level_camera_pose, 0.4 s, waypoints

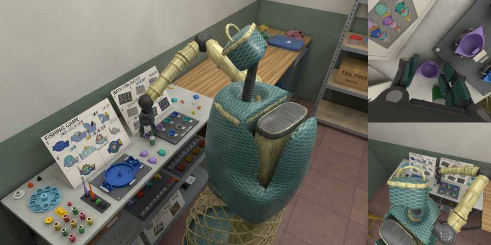R -185 1107 1313, 0 100 -1, 99 0 -15, 57. Camera 1137, 2 61 79, 100 -3 0
R454777578500600499599500485057

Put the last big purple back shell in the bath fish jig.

R457767580500600499595500470051
